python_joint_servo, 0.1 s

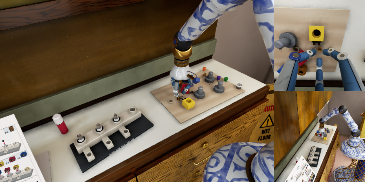R joints 24 30 -5 107 4 43 -68, 454 -215 59, 0 0 -100, 80 60 0, 22, tips 0 -19 147, 17 10 147, -16 9 147. Torso joints 587. Base. Camera 198 358 562, 53 -58 -62, -78 -61 -9
arm.servo_j([0.425, 0.530, -0.091, 1.860, 0.063, 0.753, -1.189])
arm.gripper.move(0.022)
arm.move_thumb(0.000, -0.019, 0.147)
arm.move_index(0.017, 0.010, 0.147)
arm.move_middle(-0.016, 0.009, 0.147)
torso.move(0.587)
base.move(0.000, 0.000, 0.000)

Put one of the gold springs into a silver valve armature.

arm.servo_j([0.424, 0.533, -0.091, 1.861, 0.063, 0.749, -1.188])
arm.move_thumb(0.000, -0.018, 0.147)
arm.move_index(0.016, 0.009, 0.147)
